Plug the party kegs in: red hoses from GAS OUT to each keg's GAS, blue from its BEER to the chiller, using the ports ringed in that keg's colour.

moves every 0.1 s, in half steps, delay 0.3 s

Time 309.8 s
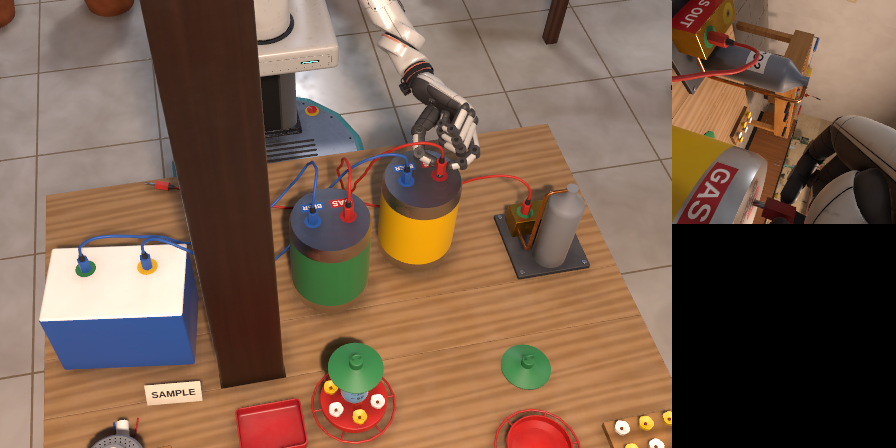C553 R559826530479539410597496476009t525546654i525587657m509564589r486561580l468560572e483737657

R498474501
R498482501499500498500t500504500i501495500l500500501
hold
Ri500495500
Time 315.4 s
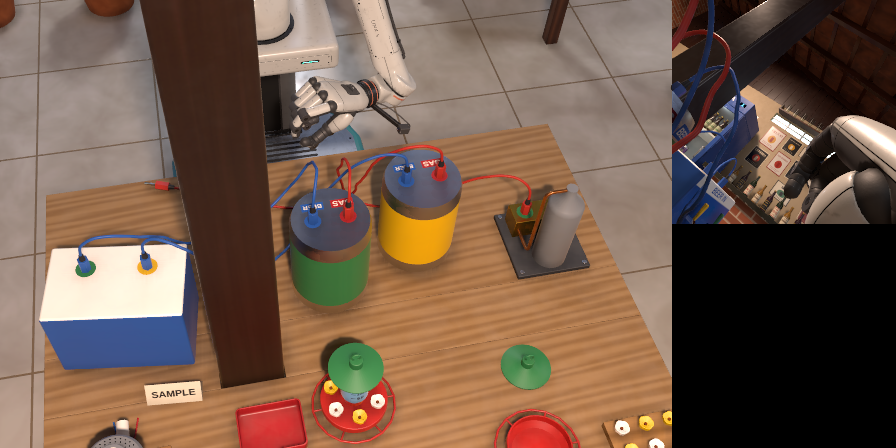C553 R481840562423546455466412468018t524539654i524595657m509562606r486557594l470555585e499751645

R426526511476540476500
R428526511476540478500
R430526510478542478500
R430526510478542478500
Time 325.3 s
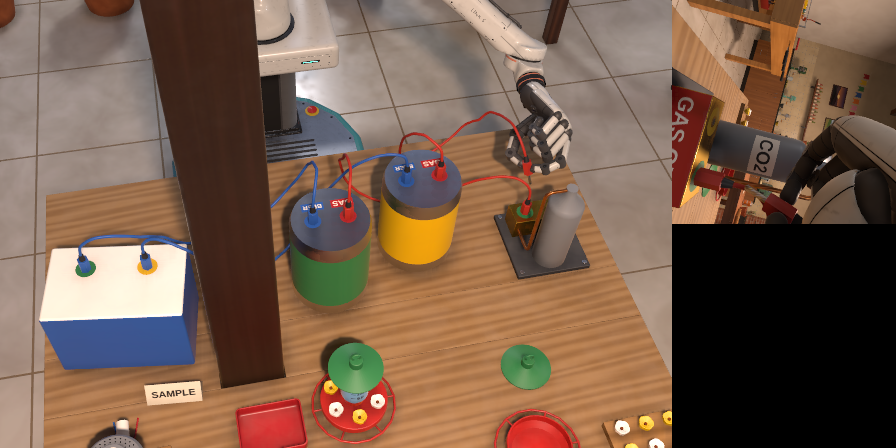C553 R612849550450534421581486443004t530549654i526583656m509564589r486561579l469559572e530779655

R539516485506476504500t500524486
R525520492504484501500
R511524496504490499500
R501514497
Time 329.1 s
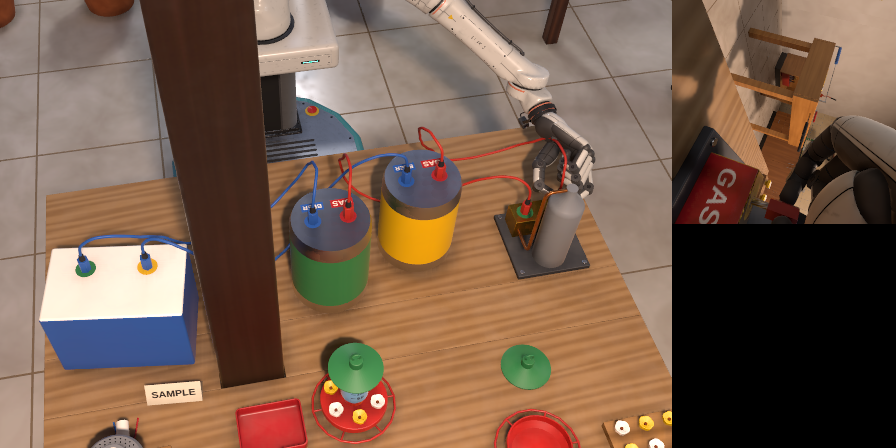C553 R630868544471540413595499468004t524549654i527584657m509564589r486561580l469560572e532792649

Rt500498499i499502499
R496492501t501498499i500502499
R496486501t500495500i499506499m500499505r500498503l501498503
R495476497t500497501m500499508r500497505l500498505
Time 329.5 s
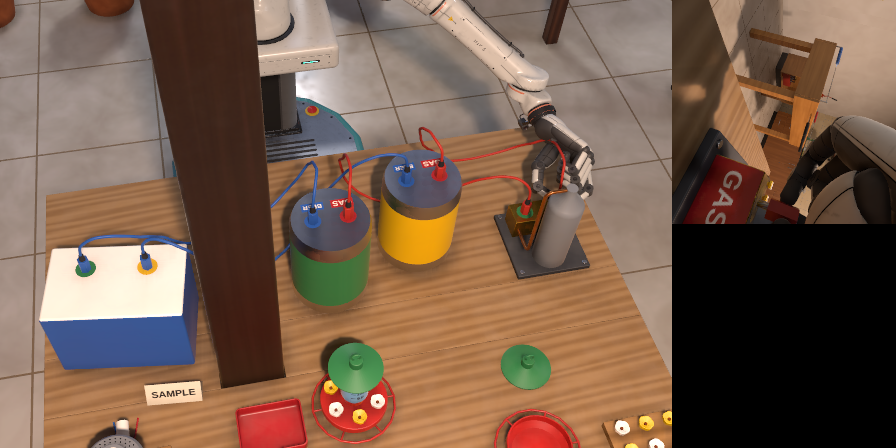C553 R630869544471540413595499468007t523546655i525585657m509564589r486561580l469560572e532792649

R494470496t500506501i500496501m500499515r500496513l501496512
R497468497i501496500r500498511
R500472500i501495500l501499506
Rt501503500i501494500
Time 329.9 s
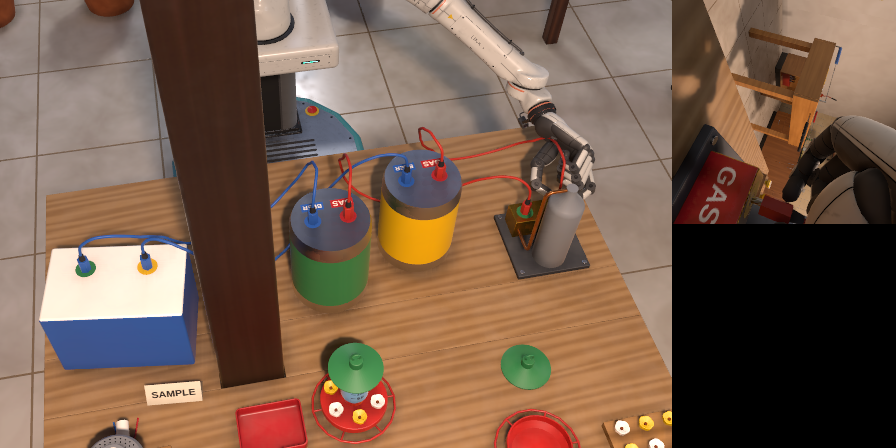C553 R629867543471540413595499468013t524542654i525591656m509563594r486559583l469558575e532791649

R499494503t500501500i500495500
Rt500502500i500495500
Rt500503500i500497500
R498500501t500500499i500499499
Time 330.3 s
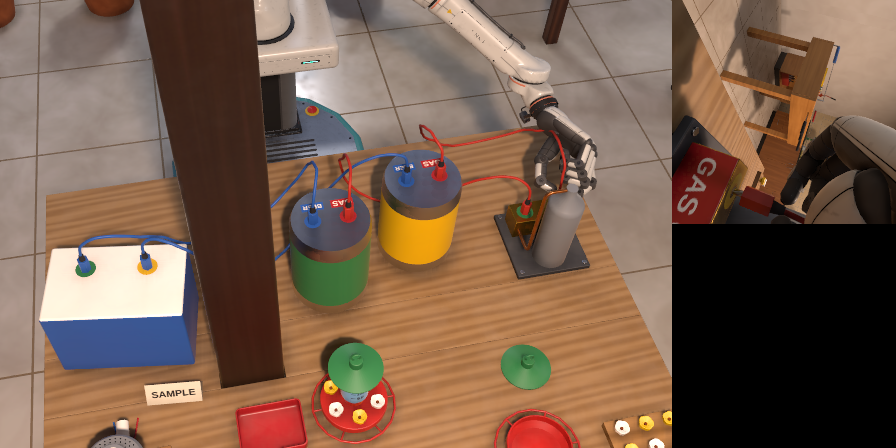C553 R629862543471540413595500468003t524550655i526585657m509562605r486557593l470555585e531788649

R498504501t501507496i502492496m500500498r500500498l500500498
R496508501t502513493i503486493m500499495r500500496l501500496
R495512504r500500496l501501496
R493522504t502513494m500500495r500500496l501501496
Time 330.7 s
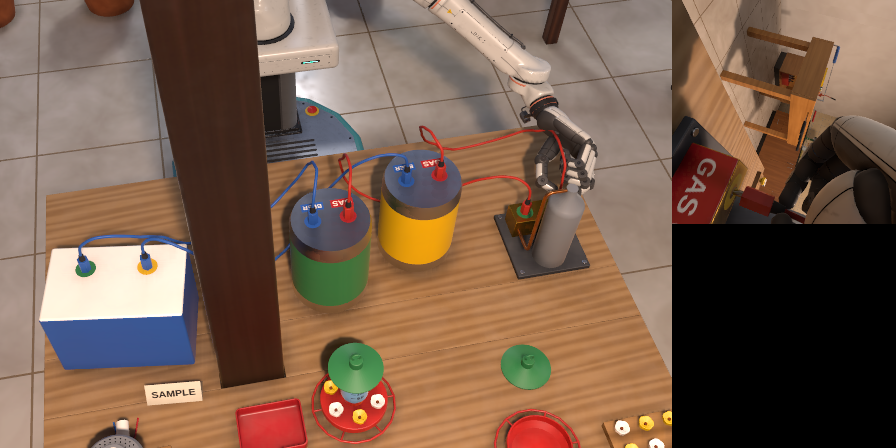C553 R629862543471540413595499468000t524552655i526581657m509562605r486557594l470555585e531789649

R490534503t502513494i502487493m500500495r500500496l501501496
R488548502t503514494r500501496
R486556502t503513495m500500496r500501496l500501497
R488542502t503512495i501487494m500500496r500501496l500501497
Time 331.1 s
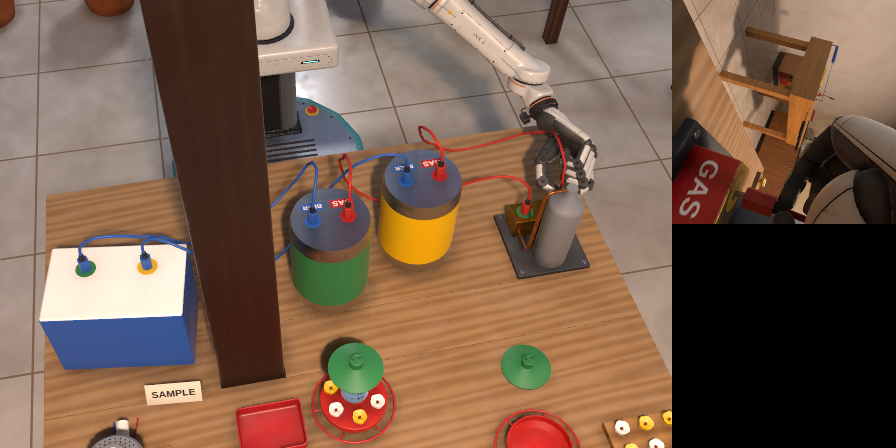C553 R630863543471540413595498468000t524553653i527578656m509561600r486557589l470556580e531789649

R488542502
R488542502t504511495i502488494m500501496r499501497l500501497
Rt504510496i502488495r499501497
Rm500502498r499502498l500501498
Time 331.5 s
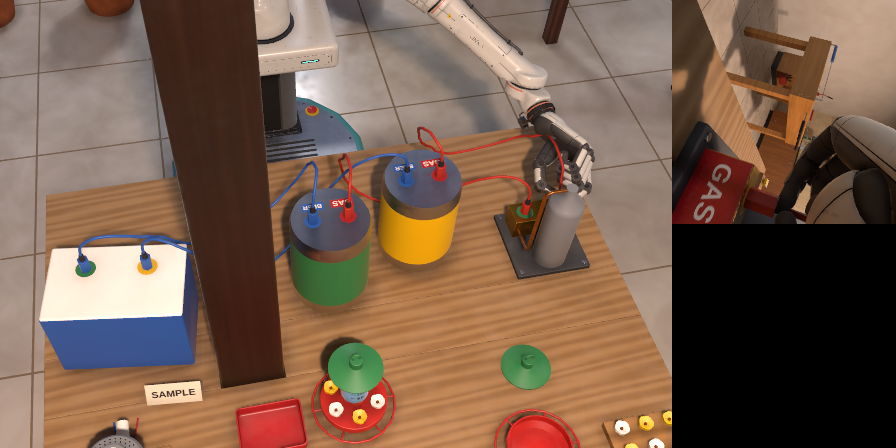C553 R629867543471540413595497468000t522554653i526579656m509562594r486558584l470558576e532791648

R492534502t504509496i502489495
R496514501t504502499i501497498m500500503r500499502l501499502
R498500501t503492501i499507500m500498511r500498509l501498504
R498492501t503488502i499512501m500499509r500498508l501497510
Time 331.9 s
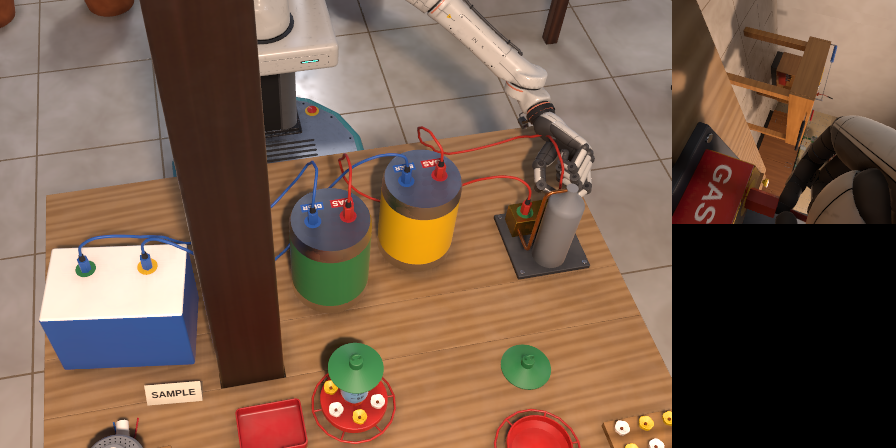C553 R629867543472540413595497468000t521554653i526579655m509563590r486559580l469559573e532791648

R498488501t502489501i498512501m500500505l500498506
Rt500494501i499506501m500500503r500500503
R497492503m500500506r500500503l500500503
Rr500500503l501500504
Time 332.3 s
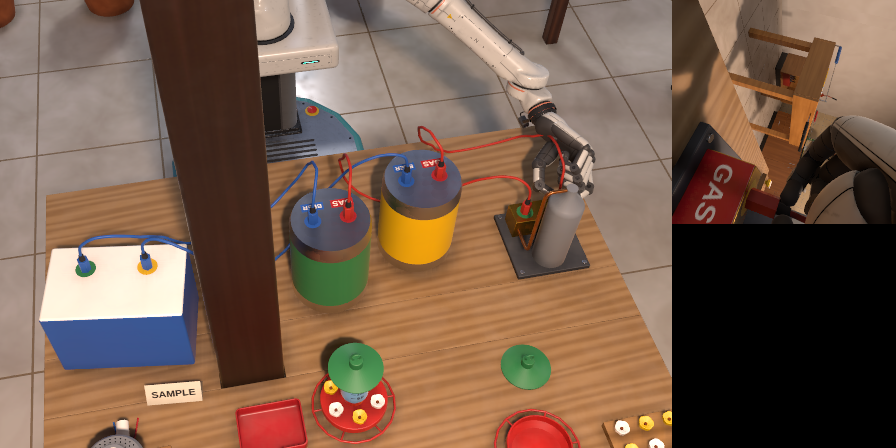C553 R629867543471540413595499468005t524547654i525586656m509562599r486557587l470556578e532791648

Rt500501500r500500503l501500504
Rr500500502l501500503
Rt500499500i500501500
R501496510t500497500i500502500
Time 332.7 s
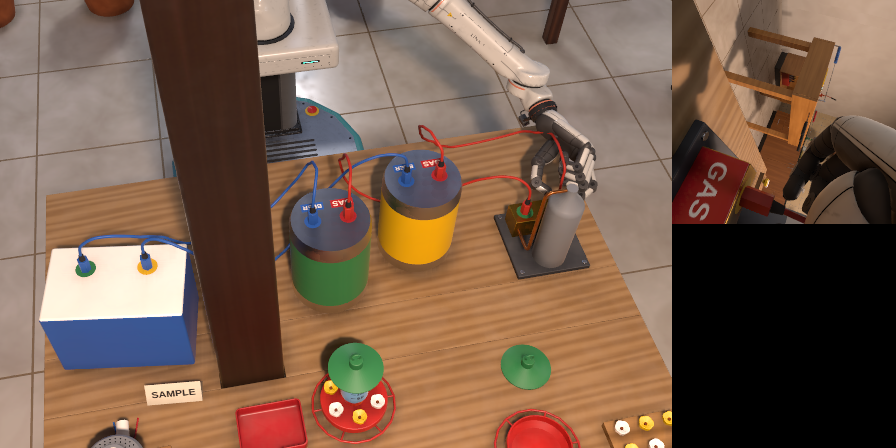C553 R629865543471540413595499468015t524541655i524592657m509562604r486557591l469555584e532790648

R505494523
R507492534
R505488536
R498488534t499494500i499506500l500500499
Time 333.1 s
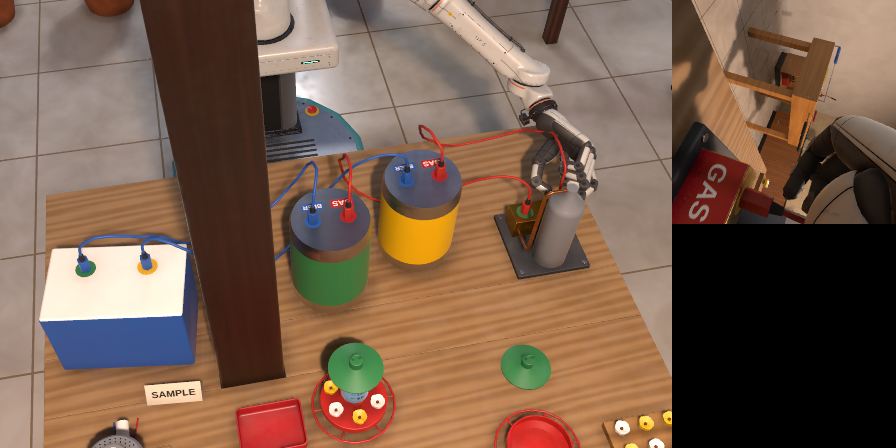C553 R630865544471540413595499468017t524540655i524593657m509562605r486557594l470555586e532790649

R495484531500502500500t497489507i497511507
R489484525t496490509i498510509l500500499
R485484518501502502500i498507508l500500499
R482484514501502502500t499497504
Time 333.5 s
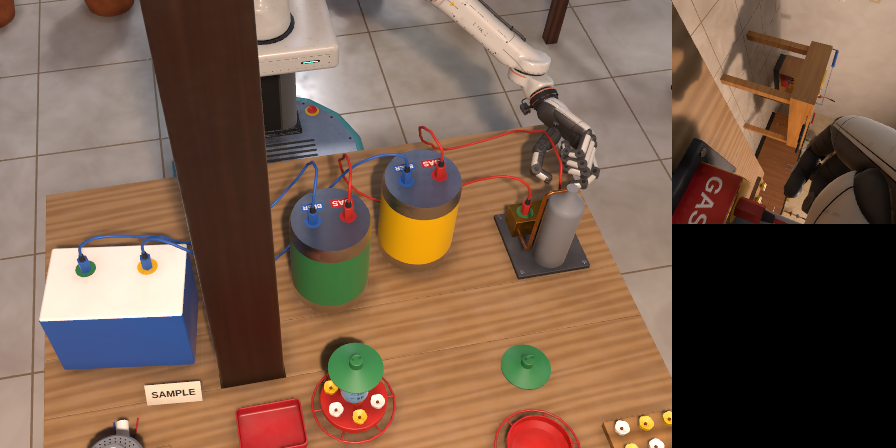C553 R631863552471540413595499468023t524536655i524598657m509562605r486557594l470555586e532786652

R482482514
R483484514500502500500
R483484514
R486486515t500499500
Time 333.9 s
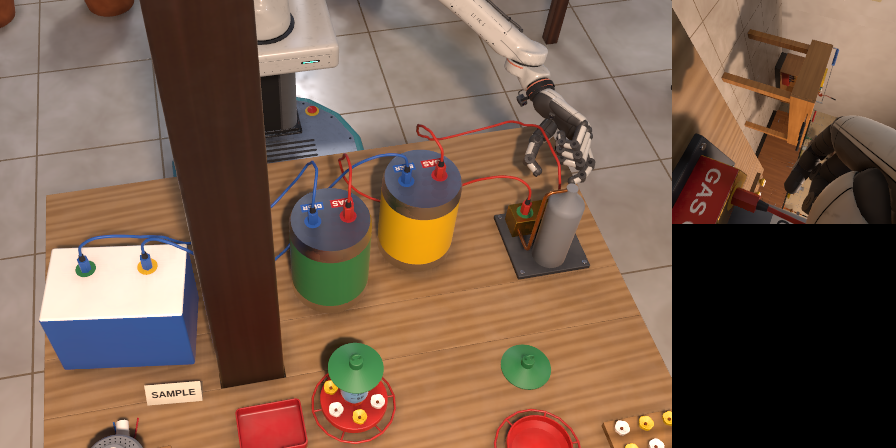C553 R628860555470540413594500467037t521527665i521607667m509562605r486557593l470555585e531781655

R488484516
R490486520501502502500
R488486521t501500500
R488486521
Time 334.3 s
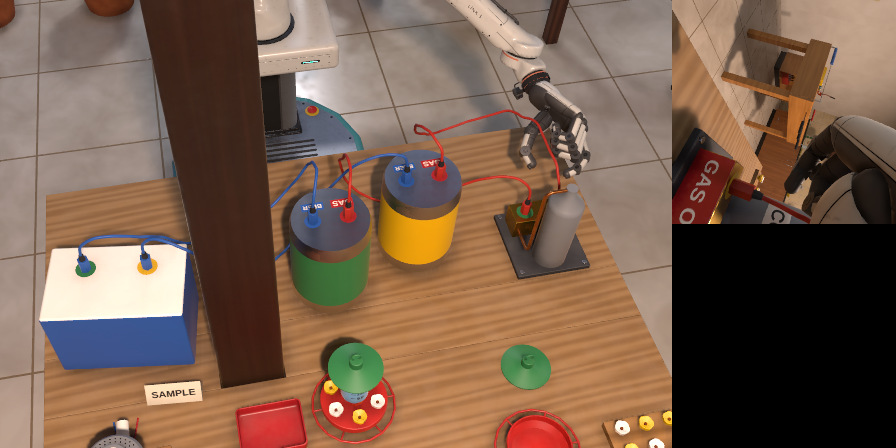C553 R625857558469540413594500467038t521526665i521607667m509562605r486557593l470555585e529776656

R488488521
R490484520
R487486519
R485484518t499499501
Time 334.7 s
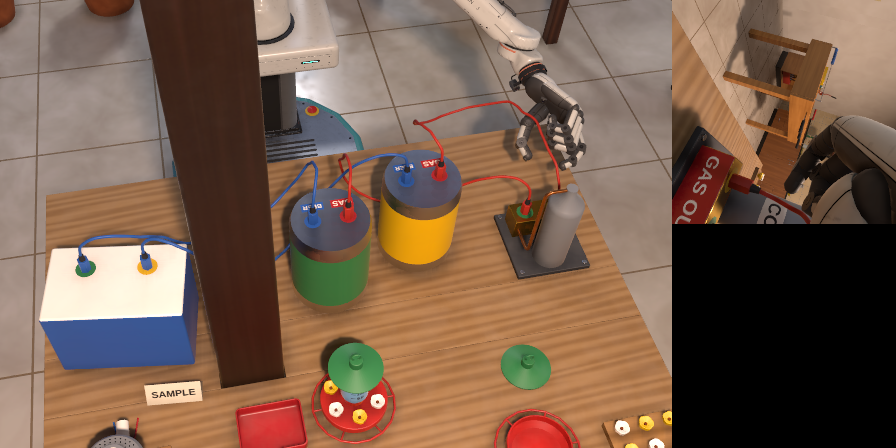C553 R623854562469540414594500466038t522526665i521607667m509562605r486557593l470555585e527772658

R484486516500500500500
R486486515
R484486516
R485486518t500500499
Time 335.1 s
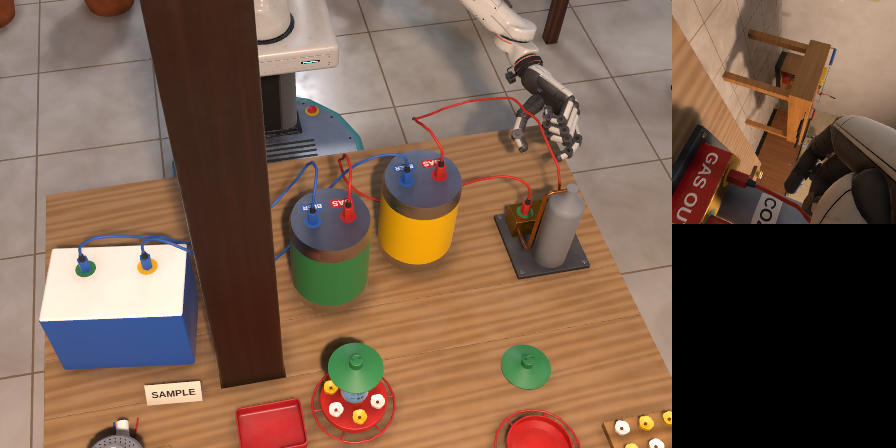C553 R620852566469539414594501466038t522526666i521607667m509562605r486557593l470555585e525768661

R487486517500500500500
R488486516
R487486517499500498500
R485488519
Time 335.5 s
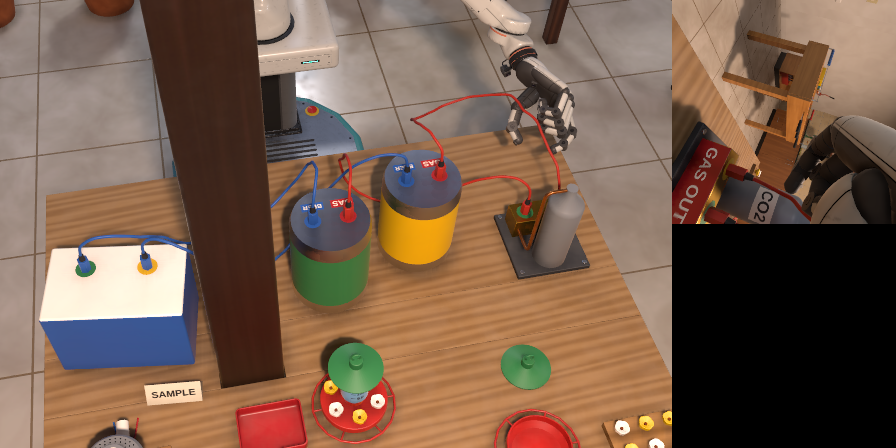C553 R618849569469540413594500467038t521525666i521607667m509562605r486557593l470555585e523763663

R485486519
R485486518500500500500
R485484518
R483484518
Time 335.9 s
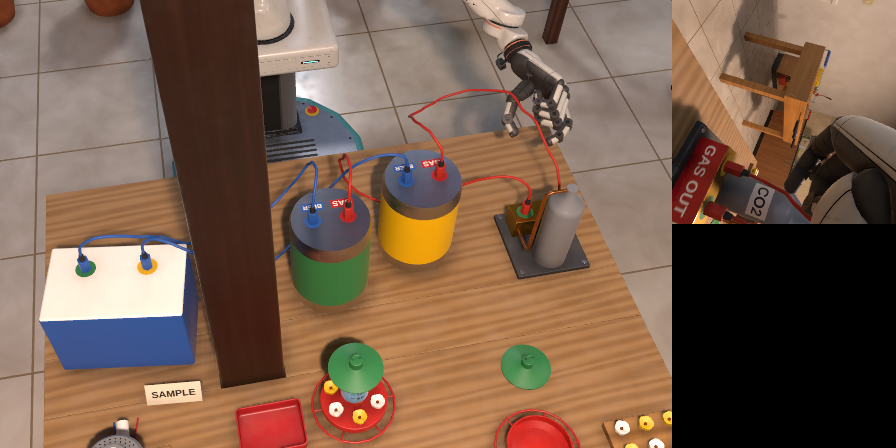C553 R615847573470539413594499467038t521526665i521607667m509562605r486557593l470555585e520759665

R484484516500500500500
R483486514
R485488513
R490492509
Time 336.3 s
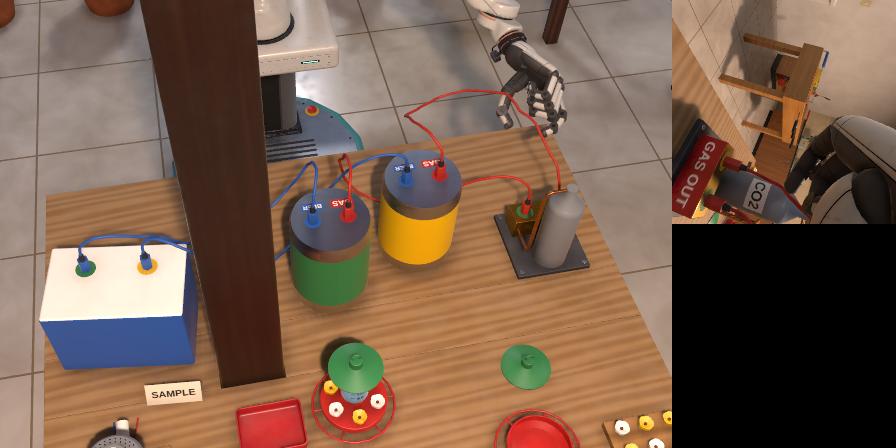C553 R612844577471539413595499468038t521526665i521607667m509562605r486557593l470555585e517756667

R495496504
hold
hold
hold
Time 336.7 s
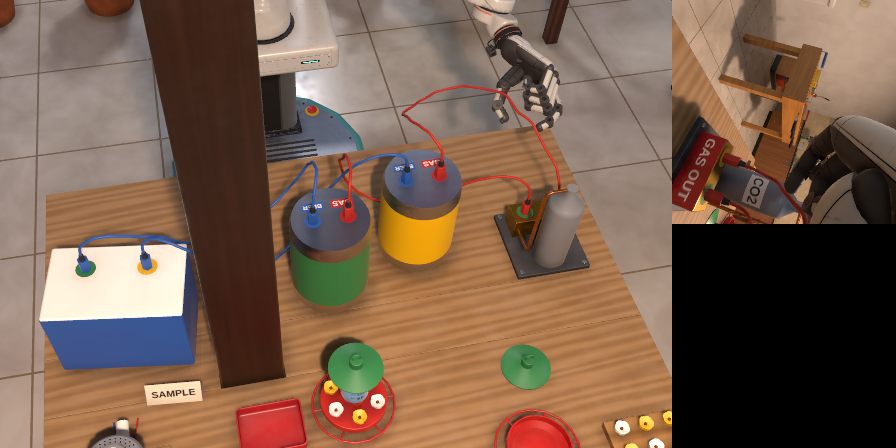C553 R610842579471539413595499468038t521526665i521607667m509562605r486557593l470555585e515753668

hold
hold
R497498499
hold
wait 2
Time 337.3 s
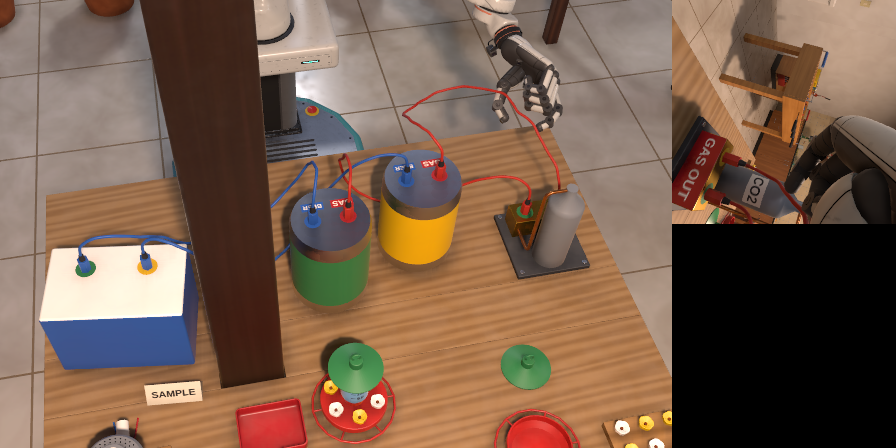C553 R610842579470539413595499468038t521526665i521607667m509562605r486557593l470555585e515753668

hold
R504502513
R511508528
R519514544
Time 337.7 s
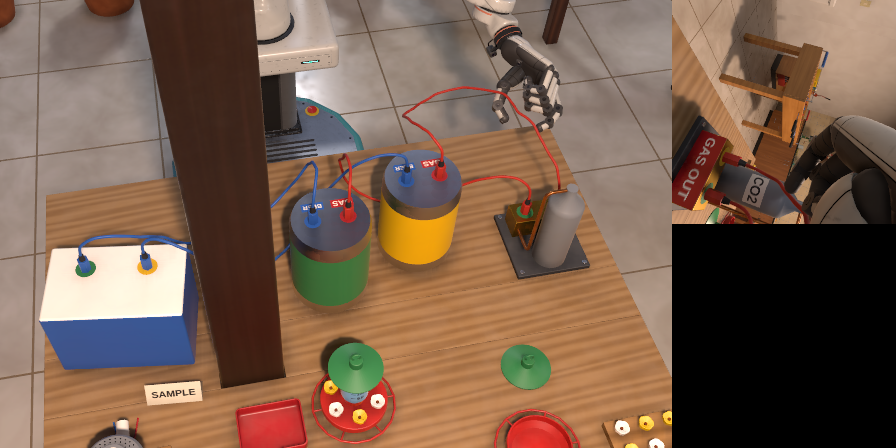C553 R610842579470539413595499468038t521526665i521607667m509562605r486557593l470555585e515753668

R524516555
R530520566
R532520572
R532514574
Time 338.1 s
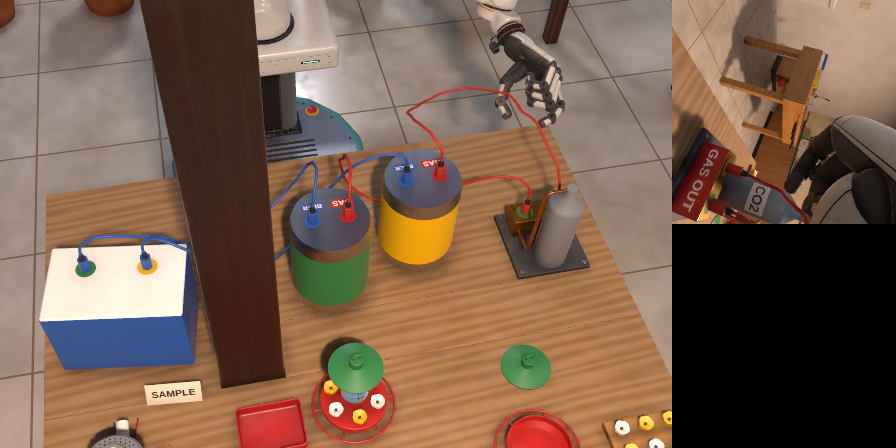C553 R613845586471540413595499468038t521526665i521607667m509562605r486557593l470555585e517754670

R532502572
R526498561
R521496546
R512498530
